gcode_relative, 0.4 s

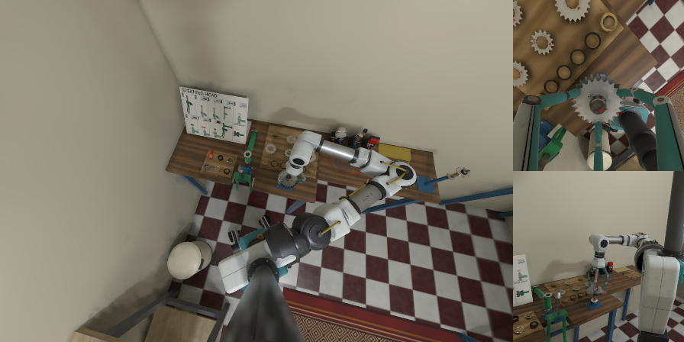R 312 -317 883, 0 0 -100, -93 37 0, 81, tips 0 -46 199, 40 24 199, -41 23 199. Base. Camera 104 -33 1785, 33 -14 -93, -41 -91 0

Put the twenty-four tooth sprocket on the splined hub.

G91 G1 X0.3 Y-0.1 Z-3.6 A0.0 B0.0 C0.0 S66.0
